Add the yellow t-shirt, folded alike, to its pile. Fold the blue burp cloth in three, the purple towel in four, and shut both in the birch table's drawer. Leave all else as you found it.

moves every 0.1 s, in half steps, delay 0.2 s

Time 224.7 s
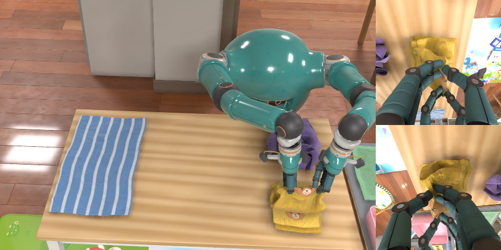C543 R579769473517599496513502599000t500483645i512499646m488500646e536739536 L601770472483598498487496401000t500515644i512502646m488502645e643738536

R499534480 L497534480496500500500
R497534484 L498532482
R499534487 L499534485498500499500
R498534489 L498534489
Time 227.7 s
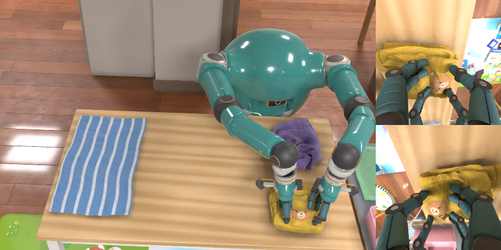C543 R578788465517598495513503599042t500471646i512531646m488528646e536749533 L599789463483598494488492401041t500530646i512472647m488472646e640748533

R500498500t500512497i500486499m500492498 L500498500t500489497i500508498m500508498
Rt500519494i500480497m500486496
R500498500i500483497m500487497 L500498500t500495499m500505500
R500498500t500507498i500491499m500493499 L500498500i500502500
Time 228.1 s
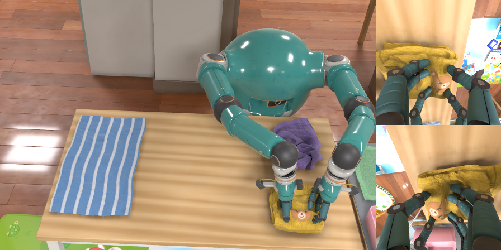C543 R578787465517598495513503599030t500478644i512528646m488523646e536749533 L600789463483598494488492401029t500523644i512477646m488477645e640748533

R500496500t500500502i500498501m500498501 L500496500t500501501i500500501m500500501
R500492500498500499500t500497503m500501502 L500492500t500501501
R500488500t500496503i500502502m500502502 L500488500t500501501
R497484501497500501500i500501501 L502484501498500499500t500501501
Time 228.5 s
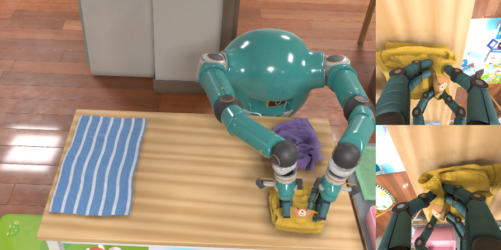C543 R578787465517598494513503599011t500487642i512517645m488515644e537749533 L600788463483598494488492401024t500521644i512480646m488479646e640748533

R499480502496500500500 L502482501t500504501i500496501m500497501
R497478501t500499501 L504478501497500501500t500507501i500494501m500494501
R497472503496500499500t500490502i500506501m500508501 L500472504497500501500
R497466507496500500500t500488501i500509501m500510501 L504464508i500496500
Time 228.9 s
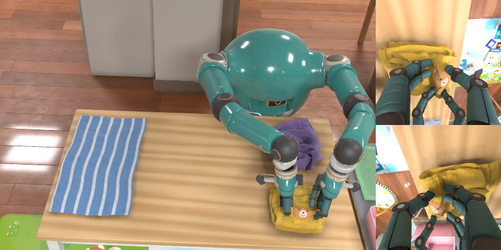C543 R578783465517598492513506599016t500484644i512518646m488517646e535747533 L600785463483598493488491401028t500523645i512478646m488478646e639746533

R495456513e484472509 L506456513497498501500
R495450519497500501500e479468511 L508448518496498500500
R495448526496500500500 L510446525496500500500
R491452529t500499500 L508452529
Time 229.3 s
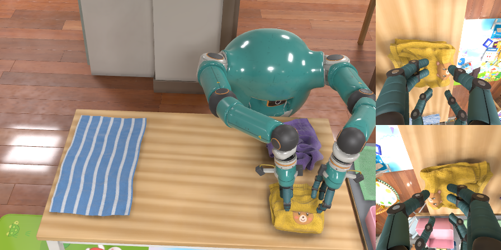C543 R577774467517598489513509599035t500473645i512525647m488525647e532743534 L601776465482598490489488401038t500528646i512473647m488474647e642742534

R491454531m500501500 L510454531498500499500
R493460536 L510462536
R492466540 L511466540
R492468544 L509468544504498501500
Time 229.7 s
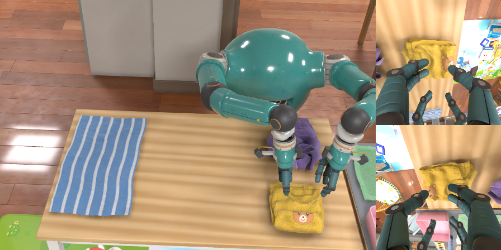C543 R575764474517598487513511599037t500472645i512527647m488526647e526737536 L603765472482598488488486402038t500528646i512473647m488474647e650736536

R492470548503498499500 L510470548
R492470555504496500500e467480513 L512470554504498500500
R492472561504496500500 L512472560504496500500e538482519
R492474566504496500500 L512474564506496500500
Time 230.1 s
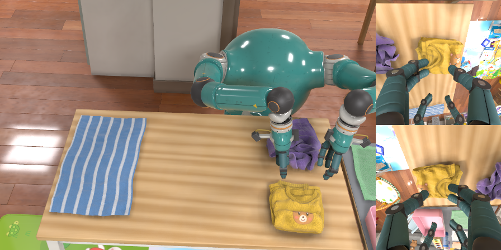C543 R574757484517598488512510599037t500472645i512527647m488527647e518735538 L605758482482598489490487401038t500528646i512473647m488474647e658733539

R493476570506494500500 L513476569508496501500
R492480574506494500500 L513480573509496499500
R490482577508494501500 L514482578509496499500
R490484584509494499500e467488515 L514486582509496499500
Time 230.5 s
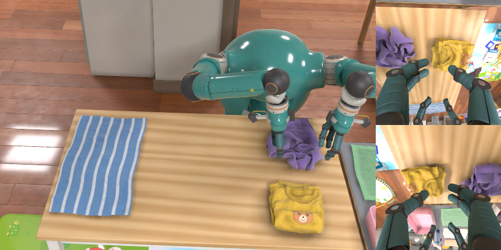C543 R572751499517598492509507599037t500472645i512527647m488527647e510731541 L608753496482598493493492401038t500528646i512473647m488474647e667730543

R494490573507494498500 L512490571508496501500
R496496539504496500500 L507496539506498500500
R499500508
hold
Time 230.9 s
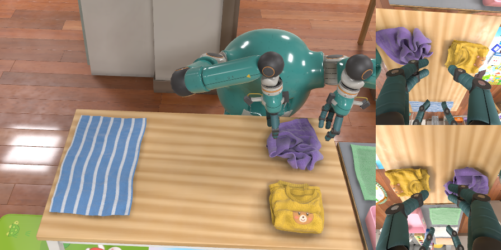C543 R570748515518598497504503600037t500472645i512527647m488527647e502730544 L611750513483598498496497400038t500528646i512473647m488474647e676728547

L498500499
hold
hold
R500500500
L498498499
